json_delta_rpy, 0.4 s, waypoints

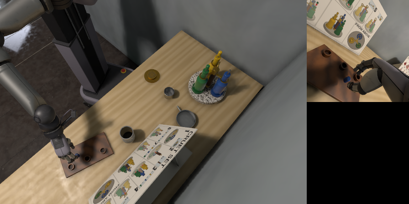R 265 -642 62, 10 -3 -99, 61 -79 9, 30, tips 12 18 104, 20 61 105, 5 61 105, -8 34 55. Base. Camera 614 -680 873, -13 40 -91, 95 32 0

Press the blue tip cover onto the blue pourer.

{"arm": {"position": {"x": -1.0, "y": -2.6, "z": -6.0}, "rotation": {"roll": -0.2, "pitch": 0.1, "yaw": -0.1}, "thumb": {"thumb_x": 0.2, "thumb_y": 0.0, "thumb_z": 0.0}, "index": {"index_x": 0.0, "index_y": -0.4, "index_z": 0.0}, "middle": {"middle_x": 0.0, "middle_y": 0.1, "middle_z": 0.0}, "ring": {"ring_x": 0.0, "ring_y": 0.1, "ring_z": -0.4}}, "base": {"forward": 0.2, "left": -0.1, "turn_left": 0.0}}
